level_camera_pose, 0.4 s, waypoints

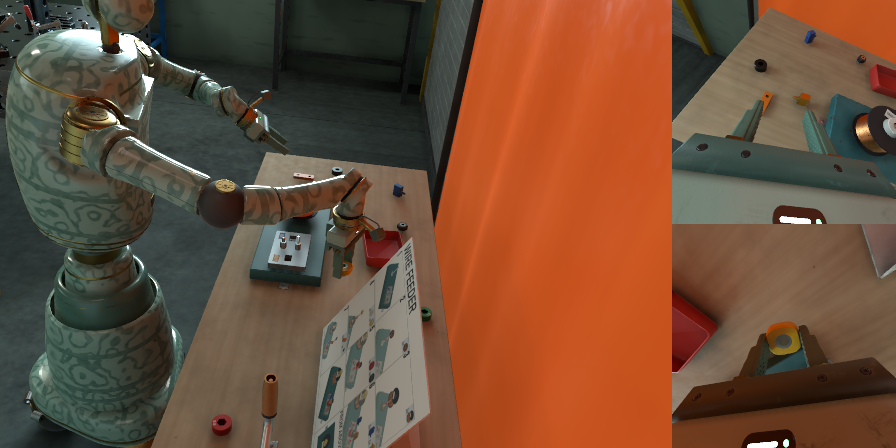R 94 825 1100, 1 100 -1, -46 -1 -89, 42. L -83 758 1582, 78 61 10, 14 -1 -99, 56. Base. Camera 886, 5 54 84, 100 -9 0
R523706525501600499454499411042 L479690645578561510514499401056 B500500500

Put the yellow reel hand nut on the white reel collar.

R510693557501600499484499401032
